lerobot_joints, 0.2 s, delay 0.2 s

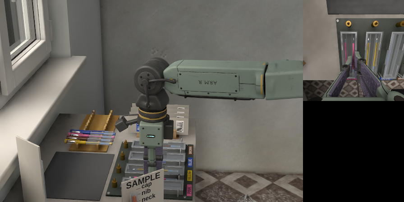R joints -94 87 96 98 94 85 -16, 598 371 34, 0 0 -100, 20 -98 0, 3. Torso joints 576. Base. Camera 314 1298 633, 27 -88 -39, -96 -30 0
{"j1.pos": -93.6, "j2.pos": 87.5, "j3.pos": 95.9, "j4.pos": 97.6, "j5.pos": 93.5, "j6.pos": 84.5, "j7.pos": -16.0, "grip.pos": 2, "t1.pos": 575.7, "forward.pos": 0.0, "left.pos": 0.0, "turn_left.pos": 0.0}

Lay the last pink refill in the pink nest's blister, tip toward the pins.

{"j1.pos": -93.6, "j2.pos": 87.6, "j3.pos": 95.8, "j4.pos": 97.7, "j5.pos": 93.4, "j6.pos": 84.6, "j7.pos": -16.1, "grip.pos": 15, "t1.pos": 575.7, "forward.pos": 0.0, "left.pos": 0.0, "turn_left.pos": 0.0}
